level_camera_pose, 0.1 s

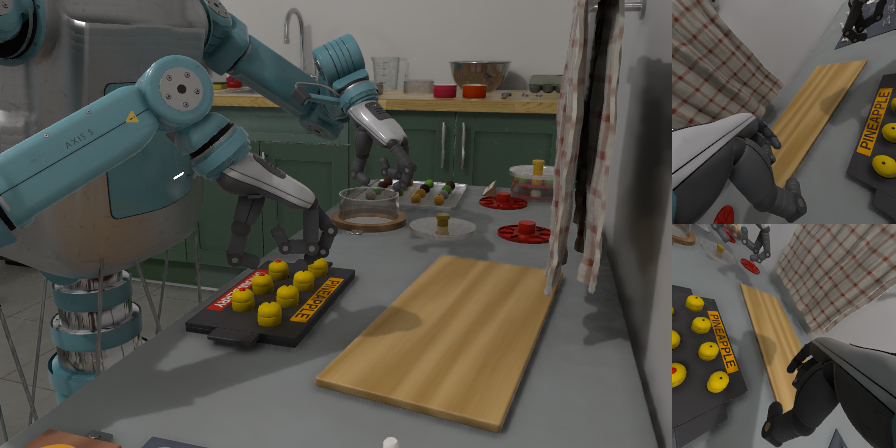R -62 237 652, 0 100 0, 98 0 20, 31, tips 15 15 108, 16 79 108, 7 43 74. L 69 211 936, 0 100 0, -72 0 69, 31, tips 16 -15 108, 16 -79 108, 6 -43 74. Base. Camera 346, 0 27 96, 100 1 0
R484559413500600500598500520031t500500500i500500500m500500500 L517553484500600500428500569031t500500500i500500500m500500500 B500500500

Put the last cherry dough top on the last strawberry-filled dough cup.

R487559408500600500599500512031i500500501 Lt500501501
